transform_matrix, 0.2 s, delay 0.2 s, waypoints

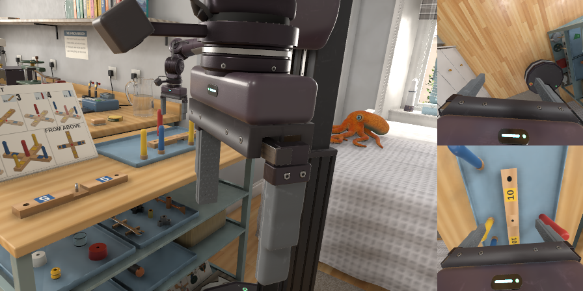R 102 -623 134, 0 -2 -100, 51 -86 2, 110. L 375 520 284, 0 1 -100, 0 -100 -1, 110. Base. Camera 487 731 419, -39 -87 -29, -92 39 6
right matrix: 0.860 0.510 0.000 0.102 0.510 -0.860 -0.018 -0.623 -0.009 0.016 -1.000 0.134; gripper: 0.110
left matrix: 1.000 -0.003 0.001 0.375 -0.003 -1.000 0.007 0.520 0.001 -0.007 -1.000 0.284; gripper: 0.110
base: 0.000 0.000 0.000

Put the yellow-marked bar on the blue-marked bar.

right matrix: 0.855 0.518 0.001 0.105 0.518 -0.855 -0.021 -0.627 -0.010 0.018 -1.000 0.100; gripper: 0.070
left matrix: 1.000 -0.001 0.003 0.375 -0.001 -1.000 0.005 0.520 0.003 -0.005 -1.000 0.284
